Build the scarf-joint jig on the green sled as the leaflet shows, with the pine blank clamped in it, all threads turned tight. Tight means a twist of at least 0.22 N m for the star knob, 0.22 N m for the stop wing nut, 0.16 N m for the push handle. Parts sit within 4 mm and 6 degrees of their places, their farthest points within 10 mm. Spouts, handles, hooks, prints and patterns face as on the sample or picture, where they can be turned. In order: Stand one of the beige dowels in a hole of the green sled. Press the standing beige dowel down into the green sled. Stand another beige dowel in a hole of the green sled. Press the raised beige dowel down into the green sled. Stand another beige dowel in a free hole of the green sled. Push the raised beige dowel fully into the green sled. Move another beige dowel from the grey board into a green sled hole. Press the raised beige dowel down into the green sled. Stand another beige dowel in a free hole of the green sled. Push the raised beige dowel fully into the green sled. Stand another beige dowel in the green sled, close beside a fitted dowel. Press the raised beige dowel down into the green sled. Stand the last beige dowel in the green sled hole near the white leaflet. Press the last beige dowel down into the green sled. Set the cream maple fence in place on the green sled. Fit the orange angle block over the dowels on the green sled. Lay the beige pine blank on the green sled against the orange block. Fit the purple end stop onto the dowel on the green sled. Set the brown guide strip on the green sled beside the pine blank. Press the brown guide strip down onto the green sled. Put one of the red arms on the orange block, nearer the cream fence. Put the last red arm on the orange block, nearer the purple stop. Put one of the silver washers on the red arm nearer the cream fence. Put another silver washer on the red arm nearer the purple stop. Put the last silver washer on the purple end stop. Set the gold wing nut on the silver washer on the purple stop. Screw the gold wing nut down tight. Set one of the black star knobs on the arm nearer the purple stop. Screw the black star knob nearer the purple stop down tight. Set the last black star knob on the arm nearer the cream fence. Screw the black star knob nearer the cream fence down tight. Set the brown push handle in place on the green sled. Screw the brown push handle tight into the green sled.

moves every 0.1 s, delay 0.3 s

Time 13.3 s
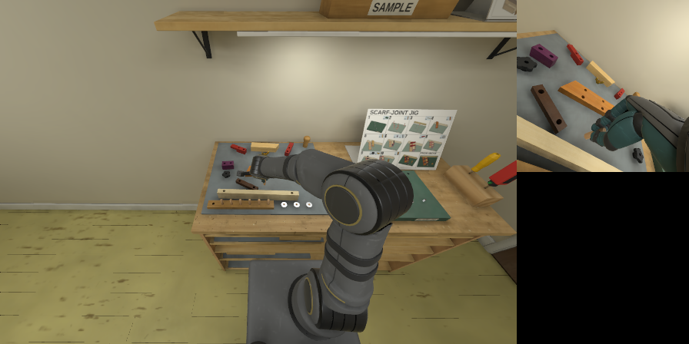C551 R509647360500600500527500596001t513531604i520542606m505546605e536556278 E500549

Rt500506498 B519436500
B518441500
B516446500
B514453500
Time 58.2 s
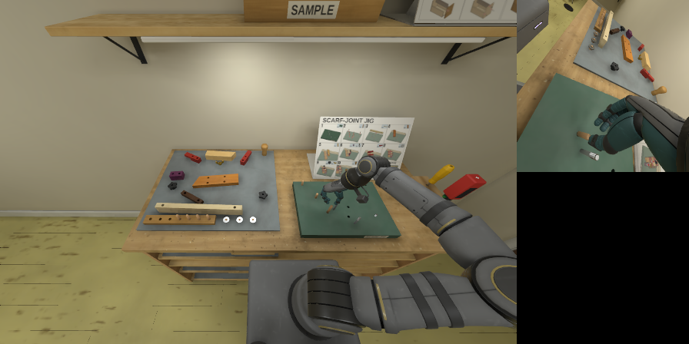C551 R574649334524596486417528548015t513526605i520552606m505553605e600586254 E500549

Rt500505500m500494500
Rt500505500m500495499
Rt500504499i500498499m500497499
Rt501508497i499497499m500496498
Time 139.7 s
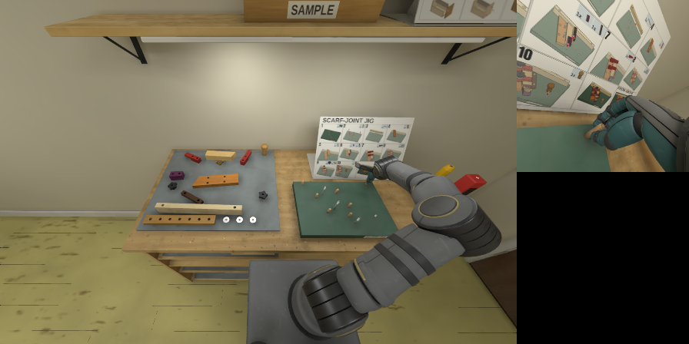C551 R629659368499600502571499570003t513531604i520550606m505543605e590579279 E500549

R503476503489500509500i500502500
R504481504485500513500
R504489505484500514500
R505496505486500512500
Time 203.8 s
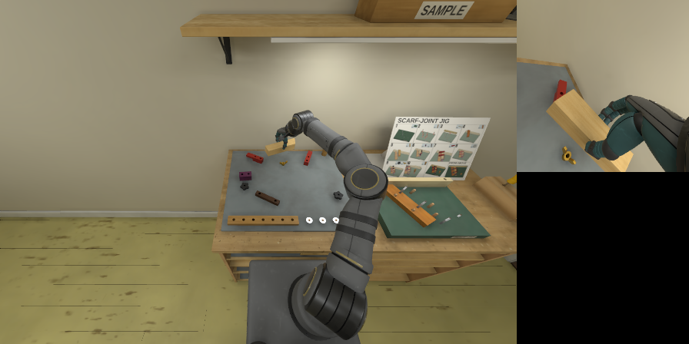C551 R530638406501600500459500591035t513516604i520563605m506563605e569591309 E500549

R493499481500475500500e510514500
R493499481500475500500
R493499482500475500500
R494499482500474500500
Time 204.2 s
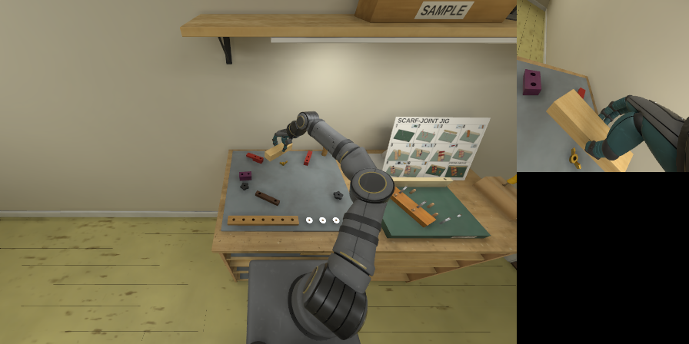C551 R528638401500600500435500576035t513516604i520563605m506563605e573594309 E500549

R493499482499474500500
R493499481499474500500
R493500481499474500500
R493499482500474500500
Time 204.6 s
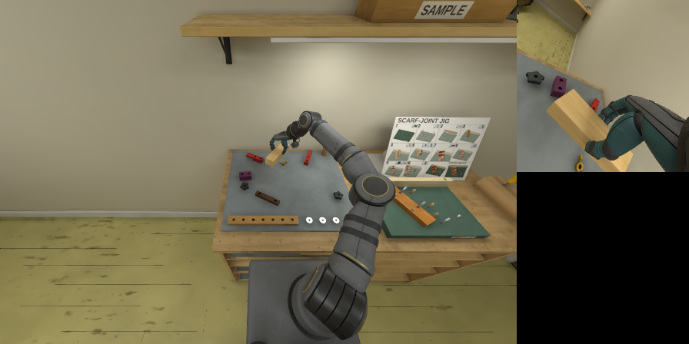C551 R526638395500600501417500555035t513516604i520563605m506563605e575598309 E500549

R493500482500474500500
R492499482500474500500
R493499481500475500500
R493499481500475500500
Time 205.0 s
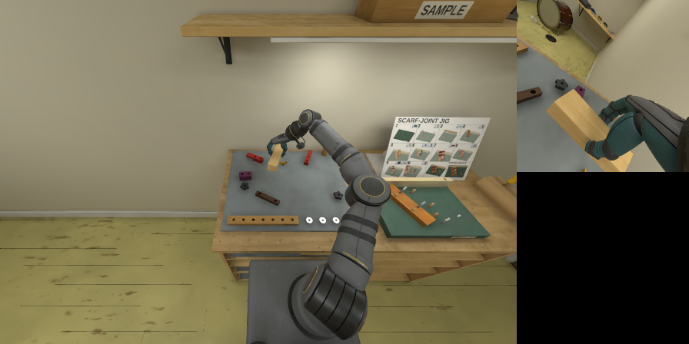C551 R524638389500600500404500530035t513516604i520563605m506563605e574600310 E500549

R493499481499475500500
R493499481499474500500e489506506
R493499482499474500500e487506507
R492499480500474500500e490506506
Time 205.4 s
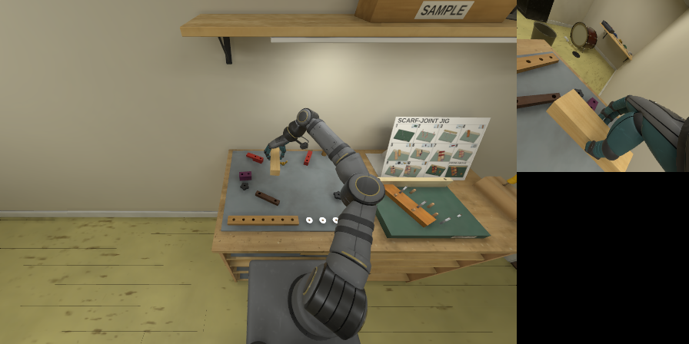C551 R521638383500600501400500502035t513516604i520563605m506563605e572602312 E500549

R491499478500475500500
R491499476500479500500
R492499477500485500500
R494499482
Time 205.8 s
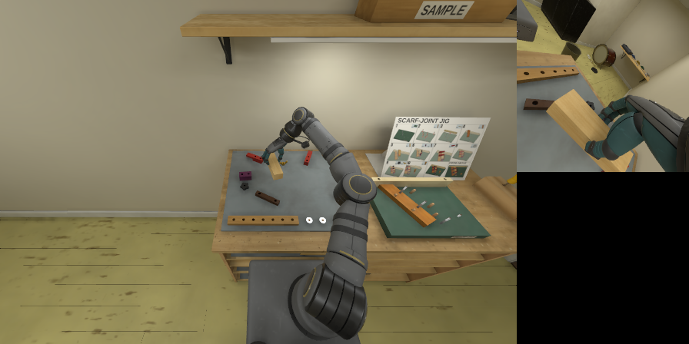C551 R519638377500600500403500474035t513516604i520563605m506563605e569604314 E500549

hold
hold
hold
R500500499499500500500
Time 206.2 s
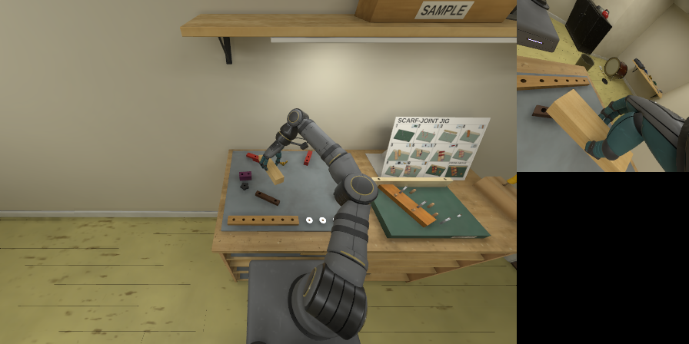C551 R516638371500600501409500459035t513516604i520563605m506563605e569604314 E500549

hold
hold
R500499500 B500496500
B499490500
B497482500
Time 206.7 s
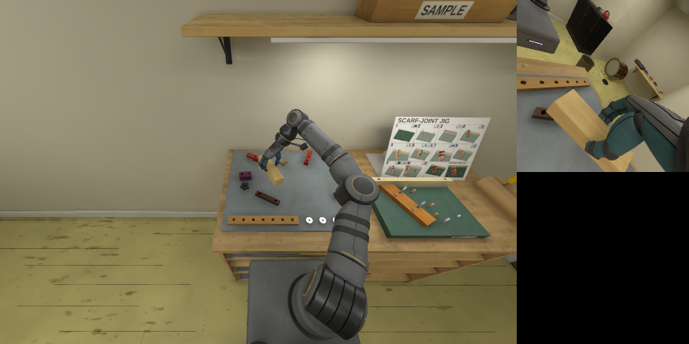C551 R516638370500600500409500458035t513516604i520563605m506563605e570604313 E500549

B496475500
B495468500
B495461500
B494454500
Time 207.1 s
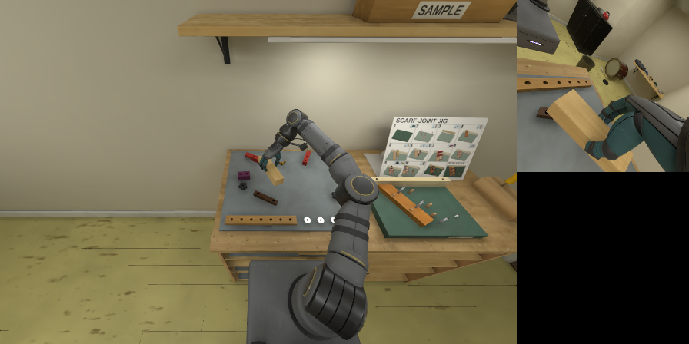C551 R516638370500600500409500458035t513516604i520563605m506563605e570604313 E500549

B493448500
B492443500
B491438500
Ri500491499m499492498 B491433500
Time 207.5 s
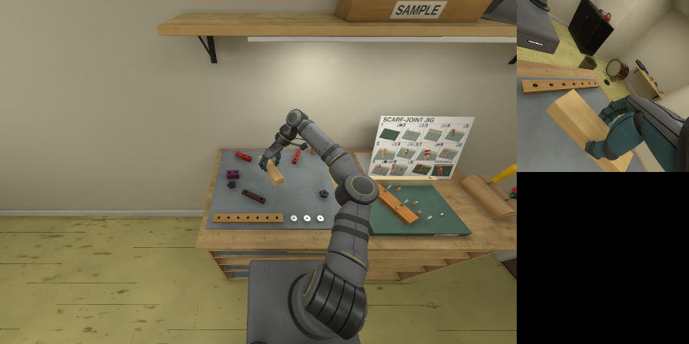C551 R516638370500600500409500458035t513516604i520563605m506563605e570604313 E500549

B490430501
B490427501
B490425500
B490423500
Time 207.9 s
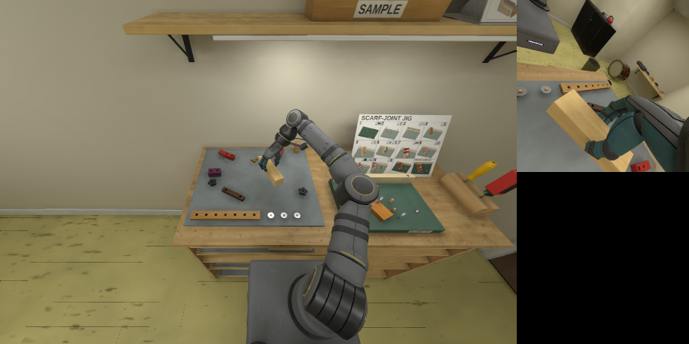C551 R516638370500600500409500458035t513516604i520563605m506563605e570604313 E500549

B489422500
B489422500
B489424500
B490426500
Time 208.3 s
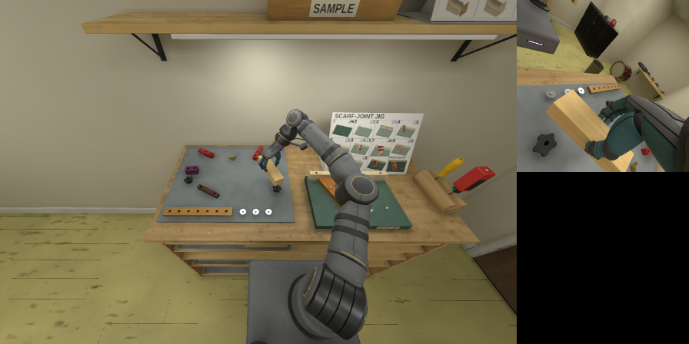C551 R516638370500600500409500458035t513515604i520563605m505563605e570604313 E500549

B490428500
B491430500
B491434501
B492439501
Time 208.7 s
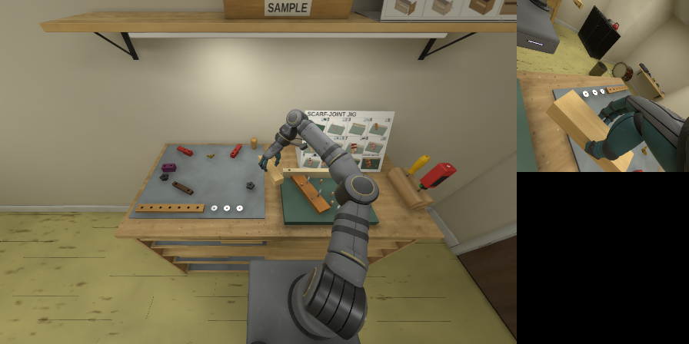C551 R516638370500600500409500458035t513515604i520563605m505563605e570604313 E500549

B492444500
B493449500
B494455500
B495462500
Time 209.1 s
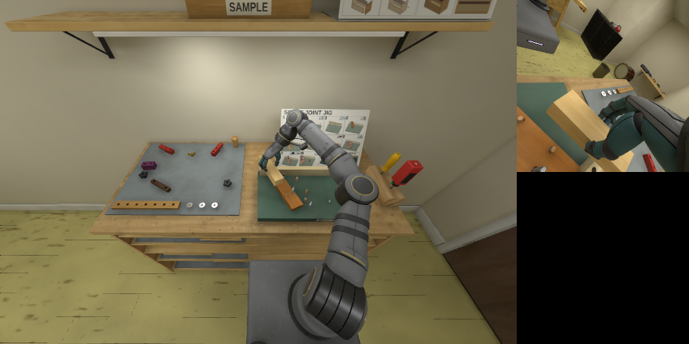C551 R515638370500600500409500458035t513515604i520563605m505563605e569604313 E500549

B495470500
B496477500
B498484500
B499491500
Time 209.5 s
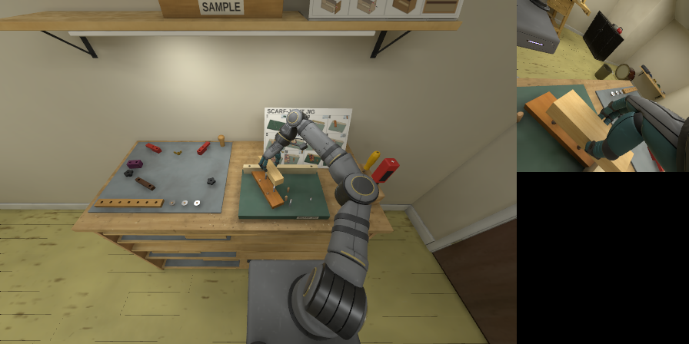C551 R515638370500600500409500458035t513515604i520563605m505563605e569604314 E500549

hold
hold
hold
R501499500
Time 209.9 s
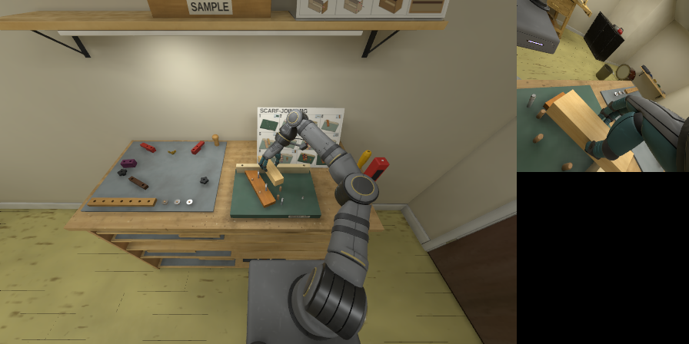C551 R515638370500600500409500458035t513515604i520563605m505563605e569604313 E500549

hold
hold
hold
R499504500
R498510501501500500500
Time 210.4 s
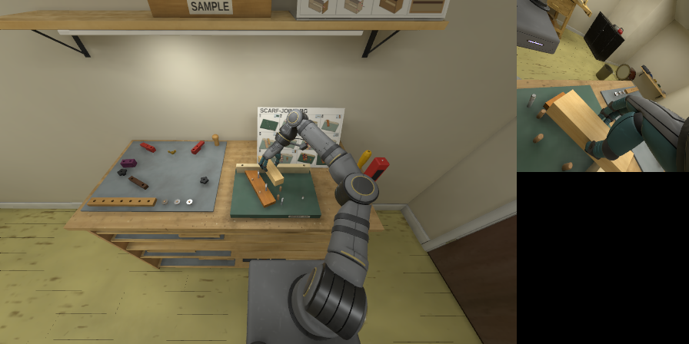C551 R516638370500600500409500458035t513515604i520563605m505563605e570604313 E500549

R498519501
R499525501
R500524500
R500519500
R500511500
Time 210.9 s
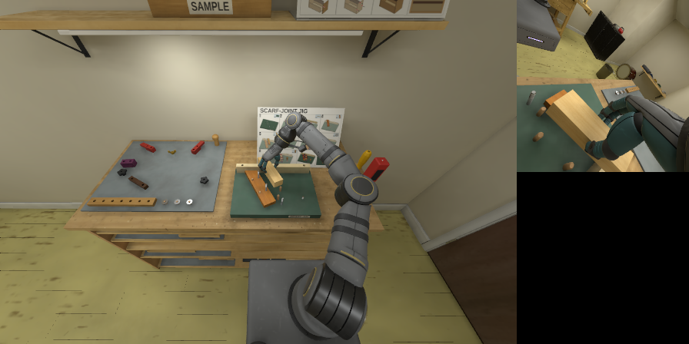C551 R515642370500600501409500458035t513515604i520563605m505563605e570605314 E500549

hold
hold
hold
hold
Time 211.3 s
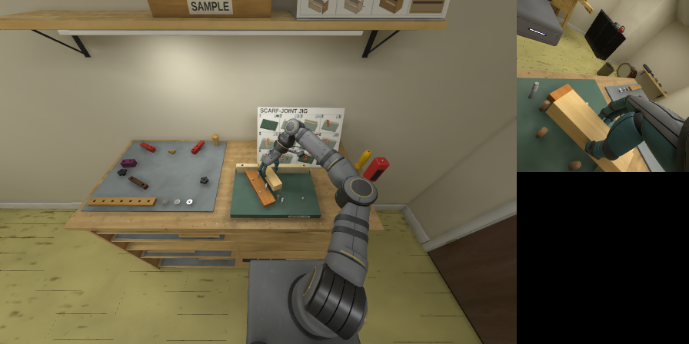C551 R515648370500600501409500458035t513515604i520563605m505563605e571607314 E500549

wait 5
R502502498500501500500
R502506497
R503512497
R502516498
R501520500
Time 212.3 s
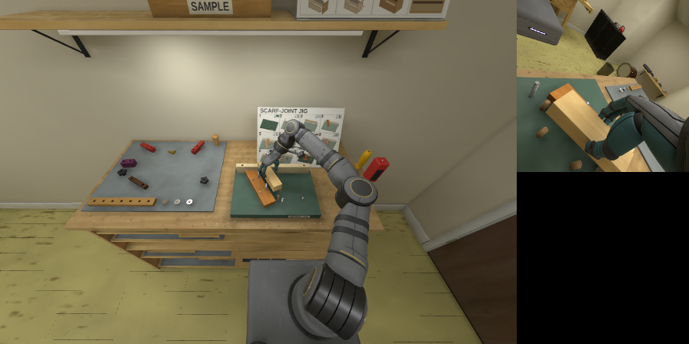C551 R515648370500600501409500459035t513515604i520563605m505563605e571608313 E500549

R501521500
R500520500
R500516500
R500511500
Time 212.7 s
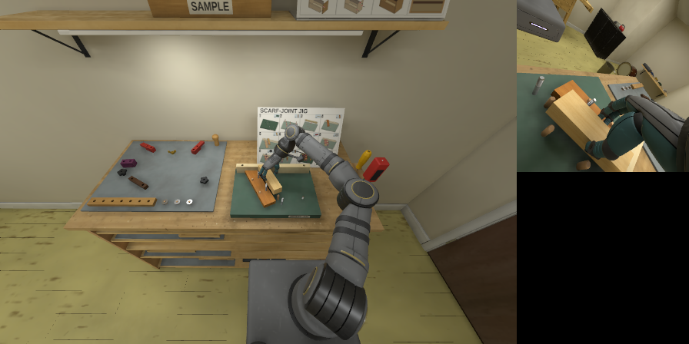C551 R516654370500600501409500459035t513515604i520563605m505563605e573609313 E500549

R500507500e500507501
R500504500
R499502501
R498501501
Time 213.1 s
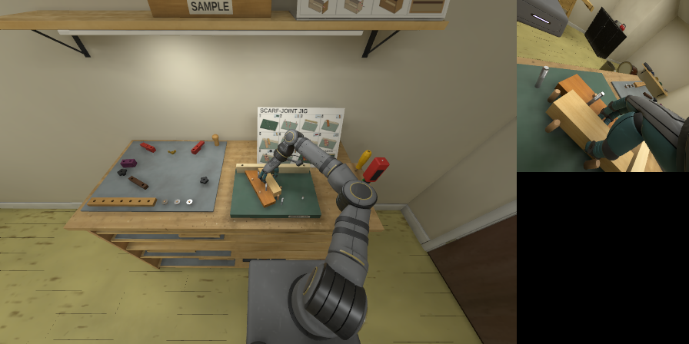C551 R515659370500600501409500459035t513515604i520563605m505563605e573612313 E500549

R497500501
R497500501
hold
hold
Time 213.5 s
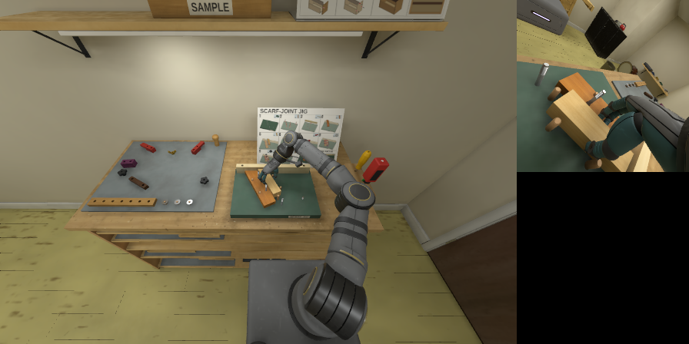C551 R515660370500600501409500459035t513515604i520563605m505563605e573614313 E500549

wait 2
Rt501509499i499496499m500496499
R500499500t500501500i500500501m500499500
Rt500499500i500501500m500501500
Rt500499500i500502500m500502500
R500498500t500498500i500502500m500503500
R500495500t500498500i500503500m500503500
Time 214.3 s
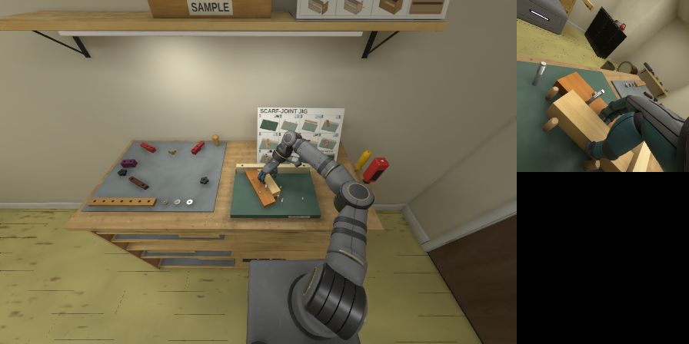C551 R514660370500600501409500459037t513514605i520564606m505563605e572614314 E500549

R500488500t500493500i500507500m500507500
R501481500t500494500m500505500
R501470500t500496500m500504500
R501462500
R500463499
